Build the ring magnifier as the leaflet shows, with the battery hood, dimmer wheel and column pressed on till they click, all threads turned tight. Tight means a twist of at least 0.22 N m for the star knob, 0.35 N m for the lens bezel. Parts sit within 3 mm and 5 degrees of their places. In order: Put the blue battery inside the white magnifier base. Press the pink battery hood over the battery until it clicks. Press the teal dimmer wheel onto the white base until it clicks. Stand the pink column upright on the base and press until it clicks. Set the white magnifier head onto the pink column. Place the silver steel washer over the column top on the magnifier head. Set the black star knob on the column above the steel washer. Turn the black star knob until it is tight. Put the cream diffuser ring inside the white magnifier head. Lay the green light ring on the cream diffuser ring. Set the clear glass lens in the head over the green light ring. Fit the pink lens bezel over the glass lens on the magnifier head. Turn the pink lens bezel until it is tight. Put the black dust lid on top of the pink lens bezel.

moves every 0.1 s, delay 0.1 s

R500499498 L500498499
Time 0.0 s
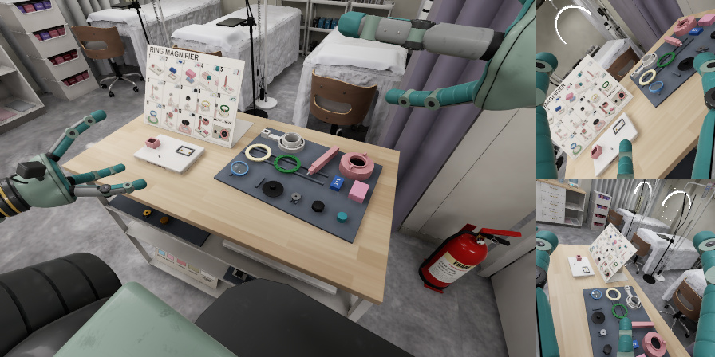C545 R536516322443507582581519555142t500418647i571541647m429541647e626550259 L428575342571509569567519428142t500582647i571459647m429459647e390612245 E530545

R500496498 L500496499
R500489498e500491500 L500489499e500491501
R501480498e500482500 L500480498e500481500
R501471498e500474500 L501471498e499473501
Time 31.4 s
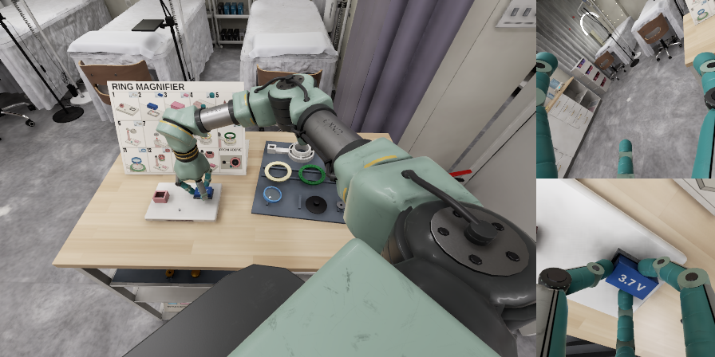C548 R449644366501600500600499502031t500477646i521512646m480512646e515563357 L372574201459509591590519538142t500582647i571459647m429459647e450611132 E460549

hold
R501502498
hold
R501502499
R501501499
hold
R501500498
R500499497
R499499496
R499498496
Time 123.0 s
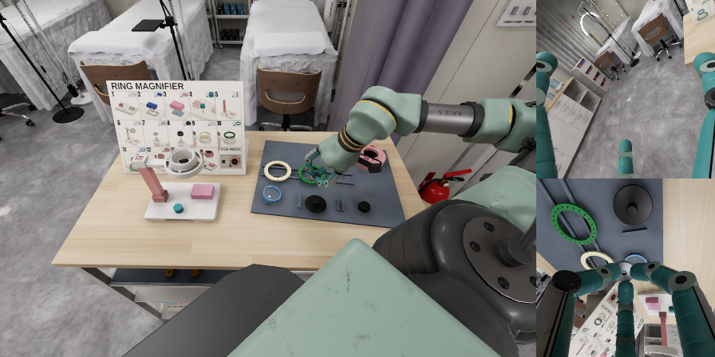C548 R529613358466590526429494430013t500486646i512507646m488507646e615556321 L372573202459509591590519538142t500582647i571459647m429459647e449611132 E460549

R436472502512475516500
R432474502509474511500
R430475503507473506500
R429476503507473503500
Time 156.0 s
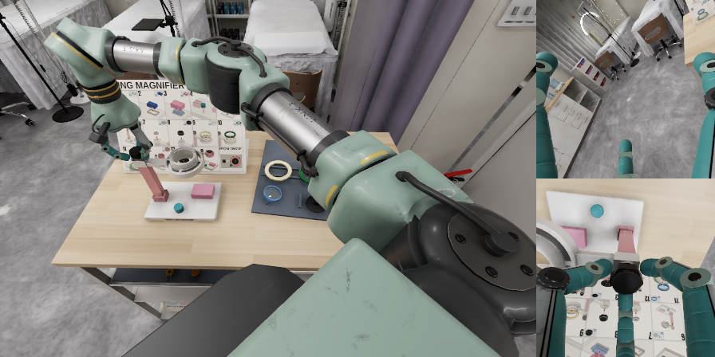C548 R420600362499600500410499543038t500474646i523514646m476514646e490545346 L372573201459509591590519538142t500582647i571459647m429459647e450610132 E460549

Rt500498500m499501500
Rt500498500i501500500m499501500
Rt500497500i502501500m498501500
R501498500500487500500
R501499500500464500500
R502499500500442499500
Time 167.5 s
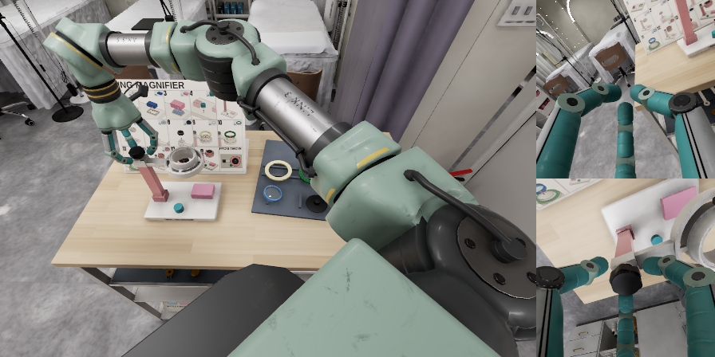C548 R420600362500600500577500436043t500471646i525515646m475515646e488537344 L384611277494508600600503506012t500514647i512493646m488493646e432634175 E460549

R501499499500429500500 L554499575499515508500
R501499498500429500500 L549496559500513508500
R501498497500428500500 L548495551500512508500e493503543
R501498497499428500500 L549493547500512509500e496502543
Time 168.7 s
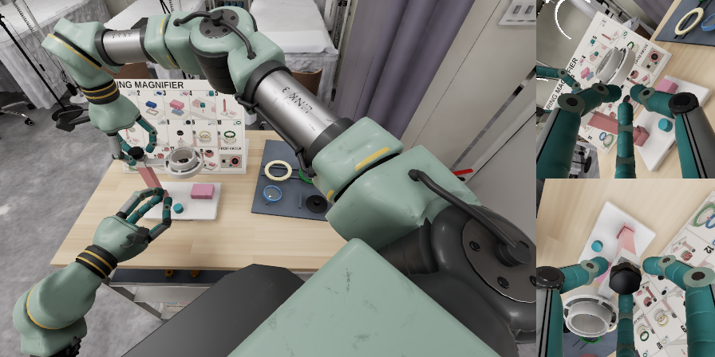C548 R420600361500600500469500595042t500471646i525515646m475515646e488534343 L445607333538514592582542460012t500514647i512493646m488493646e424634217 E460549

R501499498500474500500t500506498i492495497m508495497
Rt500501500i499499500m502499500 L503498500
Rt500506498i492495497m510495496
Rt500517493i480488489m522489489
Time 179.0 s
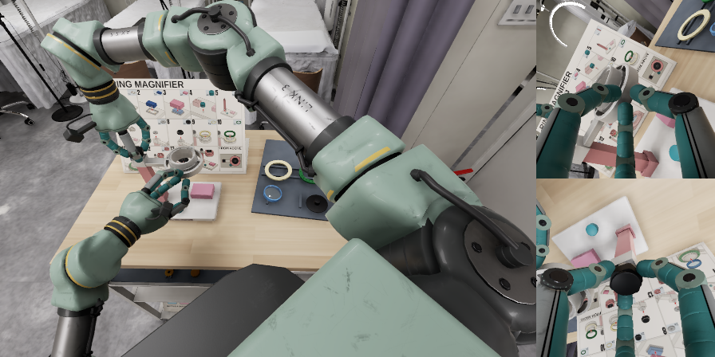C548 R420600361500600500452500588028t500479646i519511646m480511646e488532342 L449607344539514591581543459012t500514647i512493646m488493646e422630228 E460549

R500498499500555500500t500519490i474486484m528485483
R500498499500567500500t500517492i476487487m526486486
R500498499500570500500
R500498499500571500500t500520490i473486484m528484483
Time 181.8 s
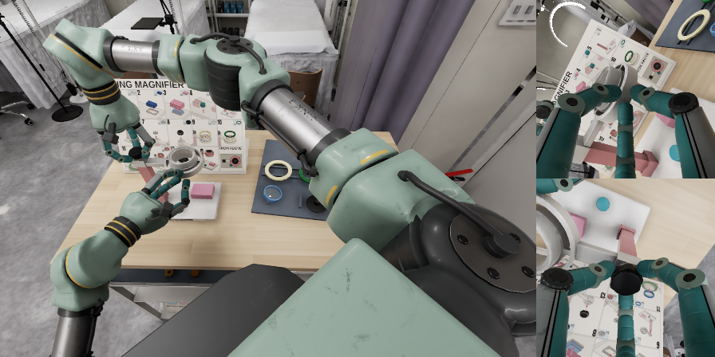C548 R420600361500600500410500543029t500479646i519511646m480512647e490544345 L449607344539514591581543459012t500514647i512493646m488493646e422630228 E460549

Rt500518491i473487484m528485484
Rt500517492i475488486m526486485
hold
Rt500519491i472486483m529485483
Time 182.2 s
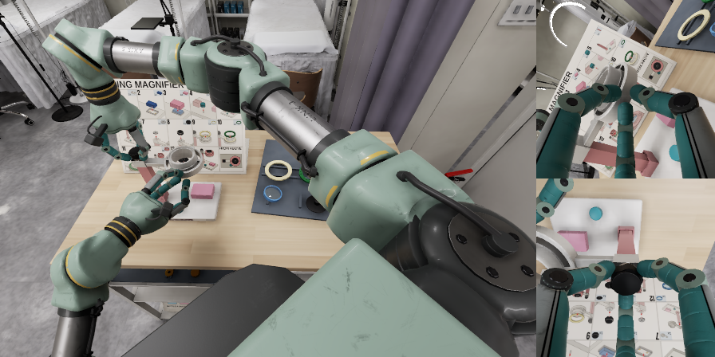C548 R420600361500600500413500550032t500477646i520512647m478513647e490544345 L449607344539514591581543459012t500514647i512493646m488493646e422630228 E460549

Rt500516493i477489487m524487487
Rt500505498i492496497m509495497
Rt500499500i501500500m499500500
Rt500498500i502501500m498501500
Rt500497500i502501500m498501500
Rt500496500i503502500m497502500
Rt500495500i504502500m496502499
Rm497502499
hold
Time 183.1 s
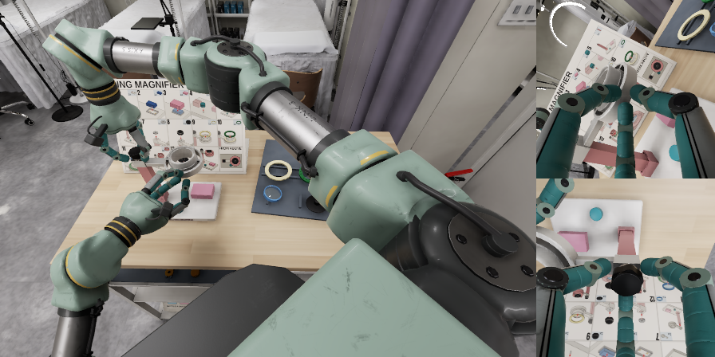C548 R420600361500600500413500550040t500472646i524514647m475515647e490544345 L449607344539514591581543459012t500514647i512493646m488493646e422630228 E460549

Rt500499500m500500501
R501498499500496500500m501500500
R501498499500477500500
R501498499500455500500
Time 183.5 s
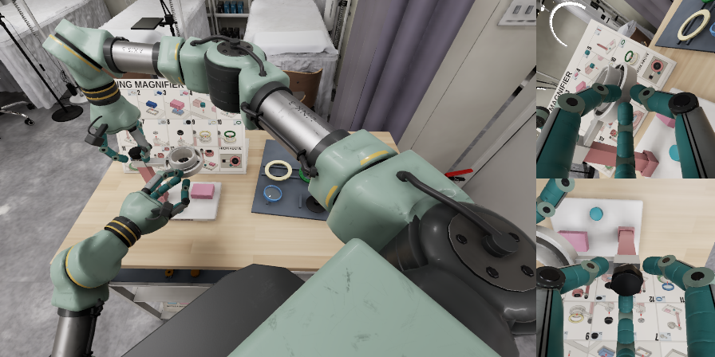C548 R420600361500600500407500538043t500471646i525515647m475515647e490544345 L449607344539514591581543459012t500514647i512493646m488493646e422630228 E460549

R501498499500438500500
R502498499500431500500
R502498500500429500500
R502499500500429500500
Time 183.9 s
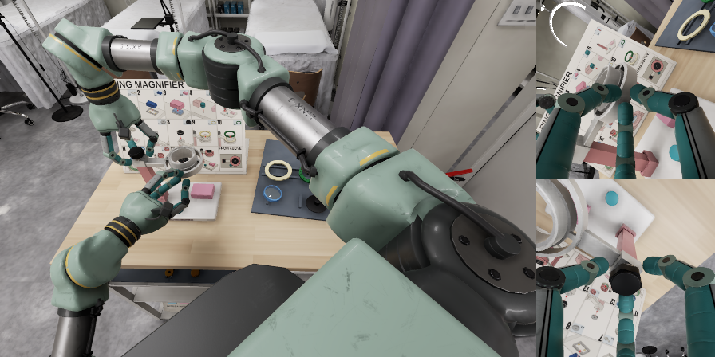C548 R420600361500600500404500471043t500471646i525515647m475515646e490542345 L449607344539514591581543459012t500514647i512493646m488493646e422630228 E460549

R501499500500429500500
R501499500500429500500
R500498500500429500500
R501499500500429500500
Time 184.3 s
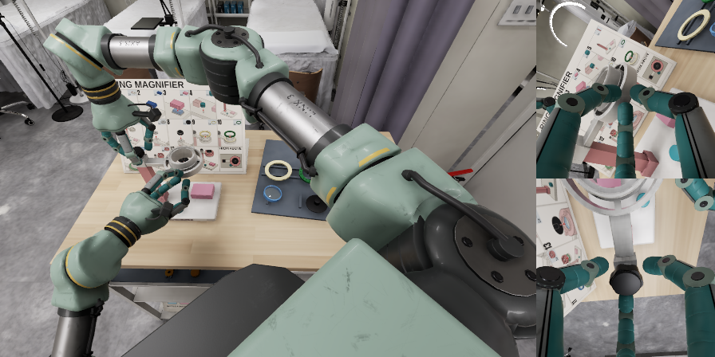C548 R420600361500600500467500406043t500471646i525515647m475515646e489539344 L449607344539514591581543459012t500514647i512493646m488493646e422630228 E460549

R500498499500429500500
R501498499500429500500
R500498499500429500500
R500499499500428501500
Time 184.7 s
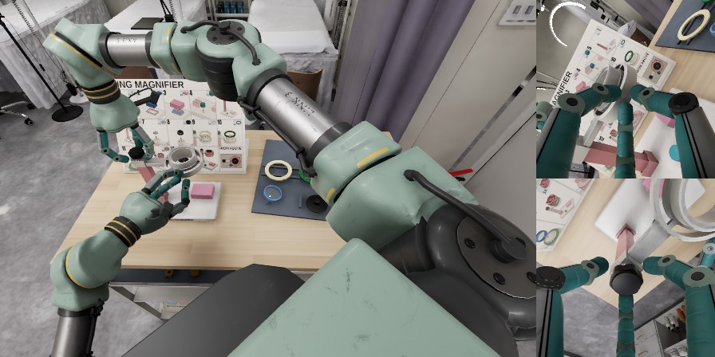C548 R420600362500600500537500407043t500471646i525515647m475515646e489537344 L449607344539514591581543459012t500514647i512493646m488493646e422630228 E460549

R500499499500428500500
R500499498500428500500
R500498498500429500500
R500498498500429500500
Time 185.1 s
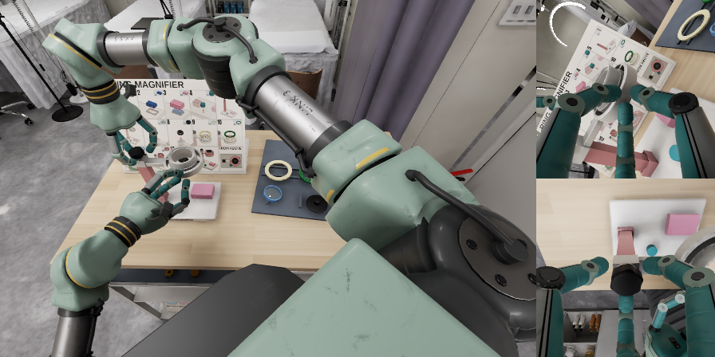C548 R420600361500600500597500475043t500471646i525515647m475515646e488536343 L449607344539514591581543459012t500514647i512493646m488493646e422630228 E460549

R501498498500429500500
R501499498500429500500
R501499497500429500500
R501499497500429500500
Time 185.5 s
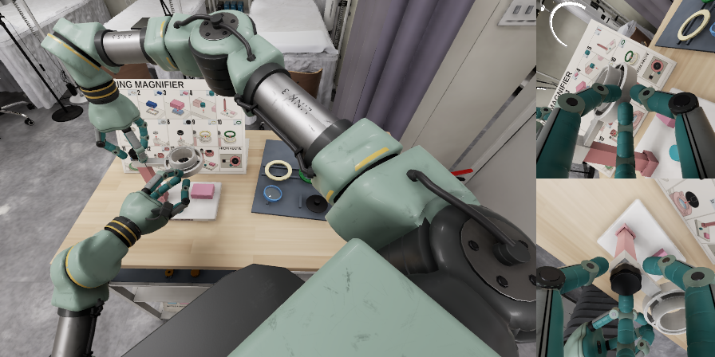C548 R420600361500600500589500546043t500471646i525515647m475515646e488535342 L449607344539514591581543459012t500514647i512493646m488493646e422630228 E460549

R501499497500429500500
R501499498500428500500
R502498498499428500500
R502498498500429500500
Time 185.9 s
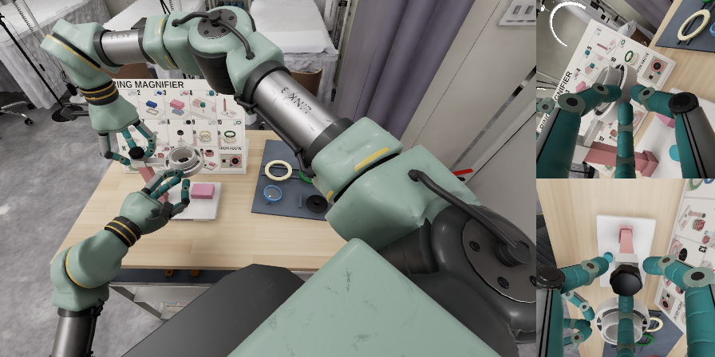C548 R420600361500600500516500599043t500471646i525515647m475515646e488534342 L449607344539514591581543459012t500514647i512493646m488493646e422630228 E460549

R502498498500429500500
R502499498500433500500t500503500i497498500m503498500
R502499498500452500500t500511500i491494500m509494500
R502499499500474500500t500506498i492495497m508495497
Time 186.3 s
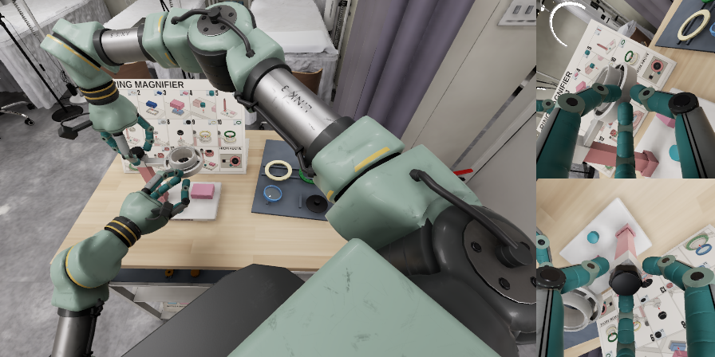C548 R420600361500600500452500588036t500475646i523513647m477513647e488533342 L449607344539514591581543459012t500514647i512493646m488493646e422630228 E460549

Rt500513494i482489490m518489490
Rt500515492i479488487m523488487
Rm521489488
R501498498500503500500i481490489m521490489
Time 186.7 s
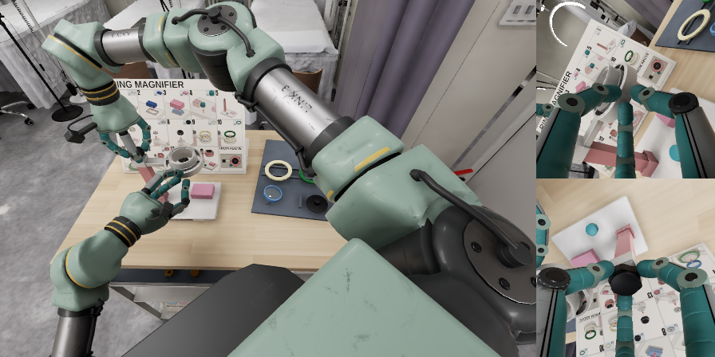C548 R420600361500600500445500584029t500478645i519511645m479511645e488533342 L449607344539514591581543459012t500514647i512493646m488493646e422630228 E460549

R501498498500522500500i481489490
R501498498500544500500
R500498499500561500500i481490490m520489489e497509499
R500498499500567500500
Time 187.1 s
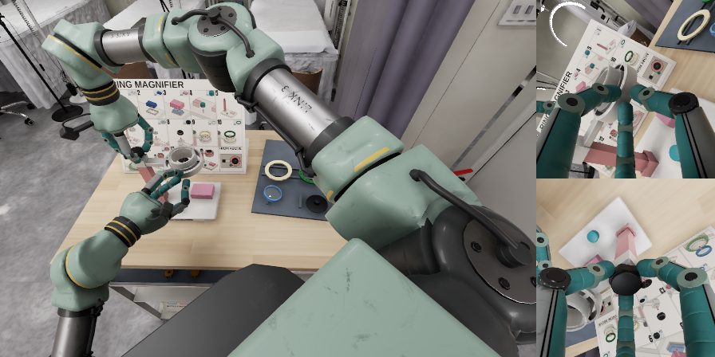C548 R420600361500600500482500598029t500478645i520510645m480512645e488533342 L449607344539514591581543459012t500514647i512493646m488493646e422630228 E460549

R500498499500569500500
R500498499500570500500
R500498499501570500500
R501498500501570500500t500516492i477489487m523486487
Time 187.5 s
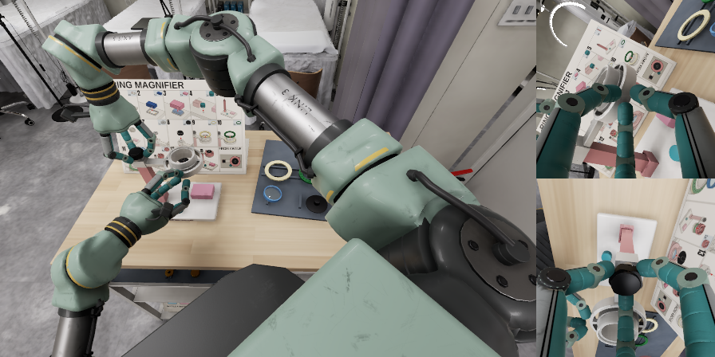C548 R420601361500600500558500581029t500478645i520510645m480512645e488536343 L449607344539514591581543459012t500514647i512493646m488493646e422630228 E460549

R501498500501570500500t500518490i474487484m525484484
R501498500500570500500t500521489i472486481m528483481
R501498500500570501500t500515493i478489487m522486487
R502498500500569500500t500514494i479489489m522487488
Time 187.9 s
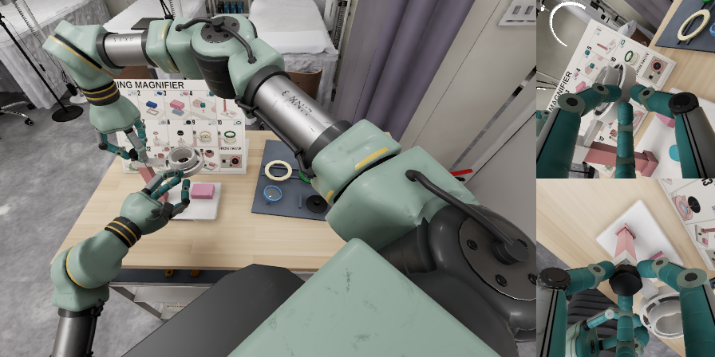C548 R420601361500600500599500514029t500479644i519511645m479512645e488536343 L449607344539514591581543459012t500514647i512493646m488493646e422630228 E460549

R502498499501569500500t500516492i477487486m525485485
R502498499501570500500t500519490i474486483m528484482
R502498499501570500500t500521489i472485482m529483481
R502498499500568500500m528483481
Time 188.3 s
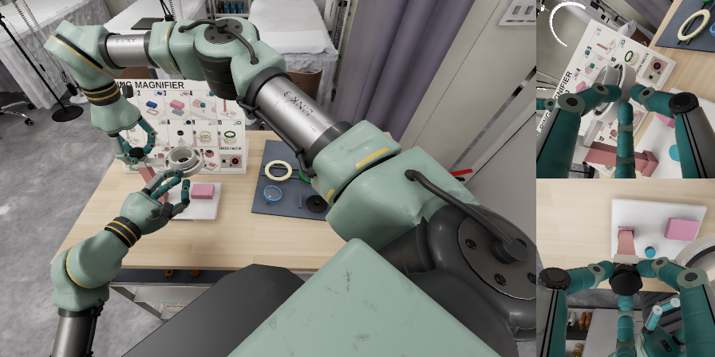C548 R420601361500600500578500438029t500479645i519510645m480512645e489537344 L449607344539514591581543459012t500514647i512493646m488493646e422630228 E460549

R502498499500557500500t500515493i478489488m522486487
R502498499500544500500
R502498499500535500500t500513494i480491489m519487489
R502498499500531500500t500516493i477490487m522485487
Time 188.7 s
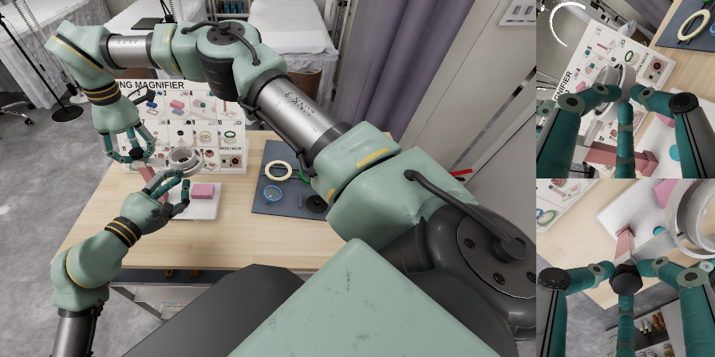C548 R420601361500600500527500404029t500478645i520510645m480512645e489538344 L449607344539514591581543459012t500514647i512493646m488493646e422630228 E460549

R502498499500530500500t500518491i474488484m525483484
R502498499500529500500t500521489i471487481m527482481
R502498499500529500500
R502498499500529500500
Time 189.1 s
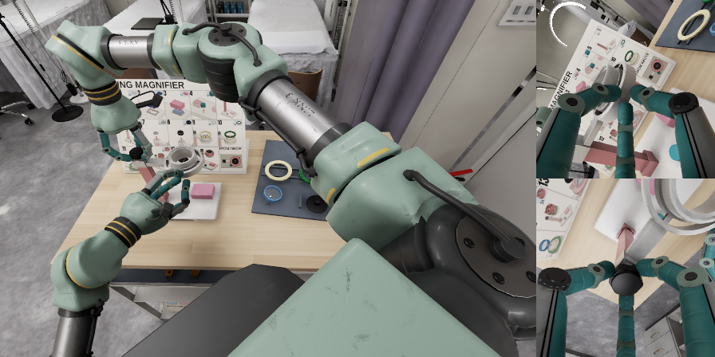C548 R420601361500600500498500400029t500479645i520510645m481513645e489539344 L449607344539514591581543459012t500514647i512493646m488493646e422630228 E460549

R503498498500530500500m526481481 Lm499500501
R503498498500529500500
R503498498500524500500
R502498498500517500500i469489482m525479482
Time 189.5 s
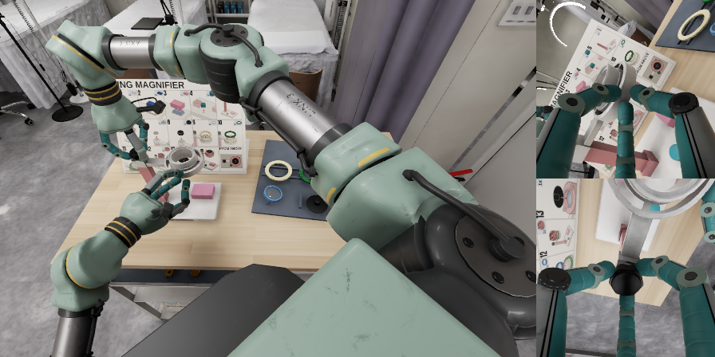C548 R421601361500600500466500406029t500478645i521509645m481513645e490539345 L449607344539514591581543459012t500514647i512493646m488494646e422630228 E460549

R502498498500513500500
R502498498500511500500e496505498
R502498498500511500500
R503498498500510500500i468490481m524478482
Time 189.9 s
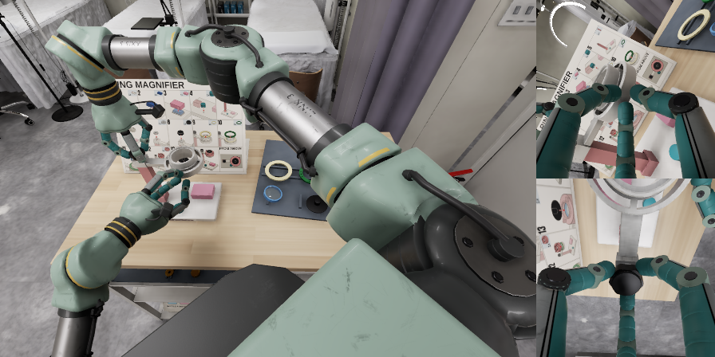C548 R421601361500600500454500411029t500478645i521509645m481513645e490540345 L449607344539514591581543459012t500514647i512493646m488493646e422630228 E460549

R502498498500510500500
R502498498500510500500 Lm498499501
R502498498500511500500
R502498498500511500500i468491481m523477482
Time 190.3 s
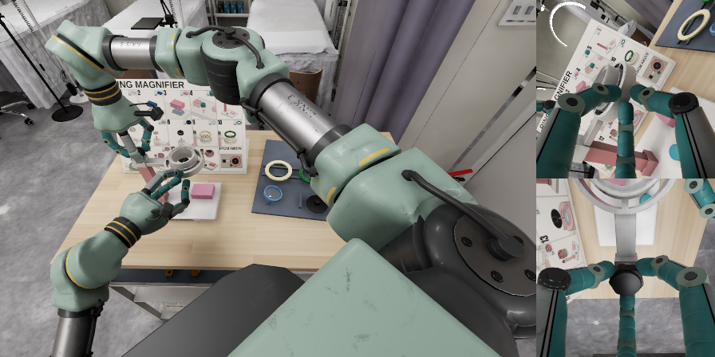C548 R421601361500600500443500418029t500478645i521509645m481513645e490540345 L449607344539514591581543459012t500514647i512493646m488494646e422630228 E460549

R502498498500511500500
R502499499500499500500
Lm498498501
Ri467492481m523476482
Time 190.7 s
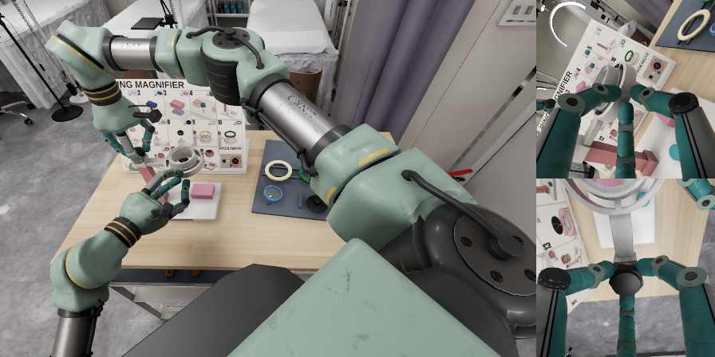C548 R421601361500600500442500419029t500479645i520510645m481512645e490540345 L449607344539514591581543459012t500514647i512493646m488493647e422630228 E460549

hold
hold
Rt500517492i474490486m522483486 L499498489
Rt500506497i489497496m508492496 L496498477
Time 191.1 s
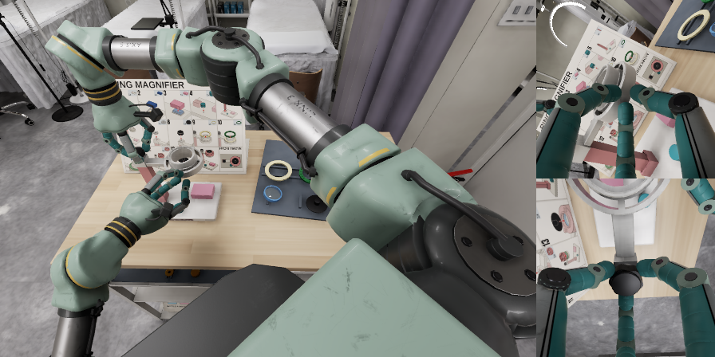C548 R420601361500600500443500418029t500479645i520510645m480512645e490540345 L449607344539514591581543459013t500514647i512493646m487493647e422630227 E460549

Rt500499500i501500500m499500500 L485498463499498497500m500499500
Rt500498500i501501500m498501500 L471499455499495494500m501501499
Rt500497500i502501500m498501500 L454502453499491489500e492506449
L442505454499488486500e495505447
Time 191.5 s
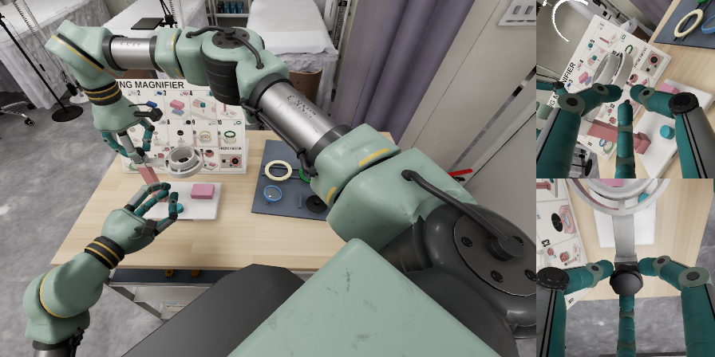C548 R421601361500600500443500418034t500476645i522511646m478514646e490540345 L440607330535513593585537463013t500514647i512493646m487492647e418632214 E460549

Rt500499500 L434506456498486485500e497503447
L433507455498485485500
L434506451499485486500
L438506446500485487500
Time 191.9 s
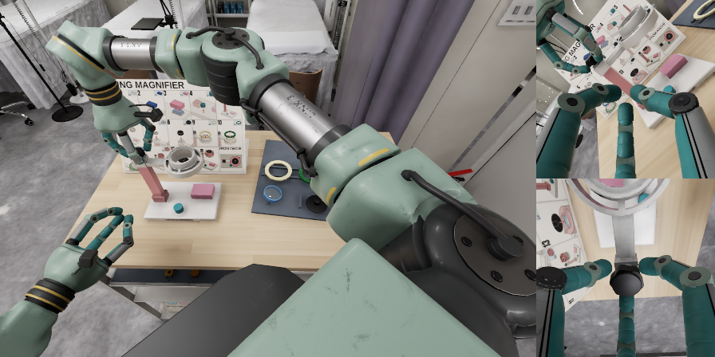C548 R421601362500600500442500418036t500475645i523511646m477514646e490541345 L417610315521510597595520477012t500514647i512493646m487493646e417633195 E460549

L442505442500485489500e503493443
L445504439500486490500e506492444
Rt500499500i501501500m499500500 L449501435500486491500e509489444
Rt500497501i502502500m498500500 L453499432500486493500e510486443
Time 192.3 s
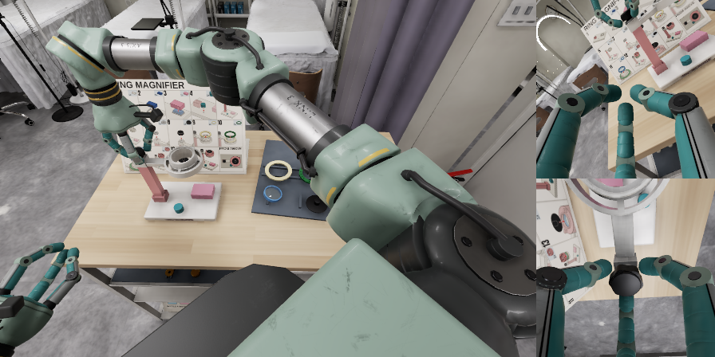C548 R421601362500600500442500418036t500475645i523512646m477514646e490541345 L395611293504509600600507495012t500514647i512493646m487493646e419630175 E460549

Ri502503501m498500501 L456496430500486494500e513483443
Rt500497502 L459494429501487495500e516481446
Rt500498501i501502501m499501501 L462491428501487496500e520479448
L466489426501487497500e524479451
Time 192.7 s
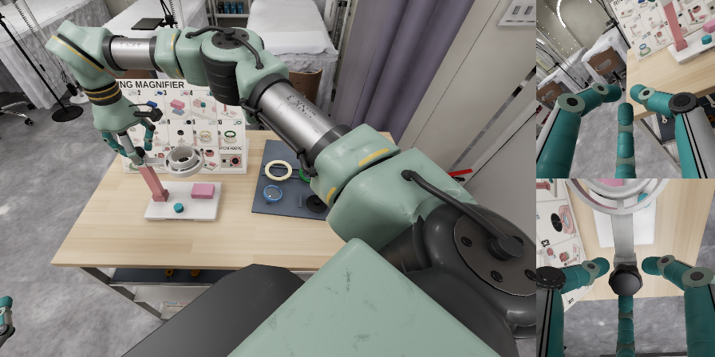C548 R420601362500600500442500418041t500471646i525514647m475515647e490540345 L382610272491508599600501509012t500514647i512493646m487493646e424623156 E460549

Rm499500500 L472484425500487499500e527478454
Ri501500500 L477479424500488501500e530479458
L482473424499489502500e532478462
L486469424499490503500
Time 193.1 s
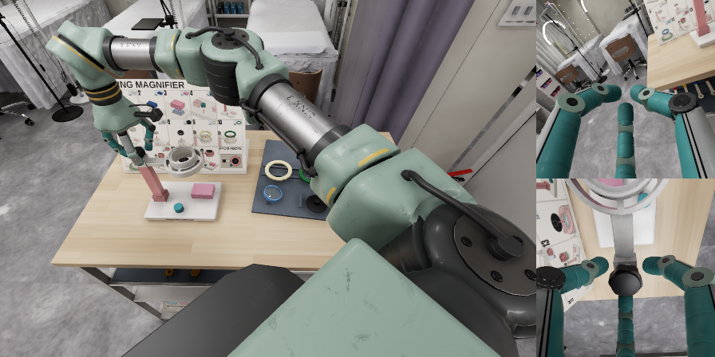C548 R420601362500600500442500418043t500471646i525515647m474515647e490541345 L372604246478509597597500522012t500514647i512493646m487493646e434615140 E460549

L491464425499490504500
L495461426499490505500
L500457429498491507500
L504453433497493508500
